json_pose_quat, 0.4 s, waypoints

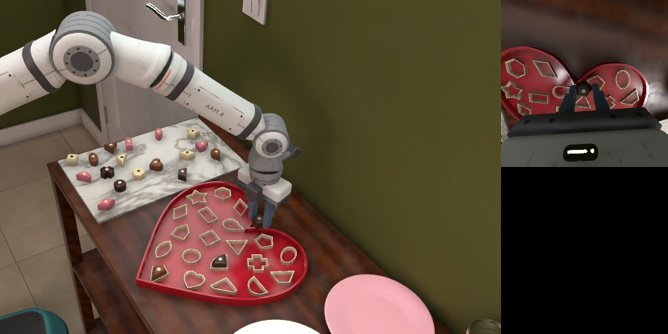R 701 -224 845, 0 0 -100, 42 -91 0, 30. Base. Camera 270 -938 1657, 38 68 -63, 90 -43 8
{"arm": {"position": [0.701, -0.224, 0.845], "rotation": [0.002, 0.977, 0.215, 0.002], "gripper": 0.030}, "base": [0.000, 0.000, 0.000]}

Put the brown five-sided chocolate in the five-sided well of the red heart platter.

{"arm": {"position": [0.704, -0.252, 0.834], "rotation": [0.005, 0.975, 0.224, 0.002], "gripper": 0.028}}
